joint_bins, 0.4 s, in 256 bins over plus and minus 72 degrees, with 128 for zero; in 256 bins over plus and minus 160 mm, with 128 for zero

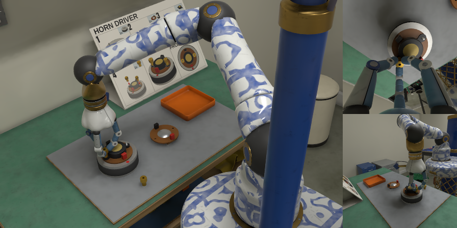R joints 31 62 73 101 -64 70 -134, 517 128 90, 0 0 -100, -97 -25 0, 12, tips 0 -13 146, 11 6 146, -15 7 146. Torso joints 527. Base. Camera -289 537 834, 63 -51 -59, -66 -75 -5

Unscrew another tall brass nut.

126 123 123 128 133 123 160 24 128 118 132 138 135 134 116 134 134 128 128 128 128
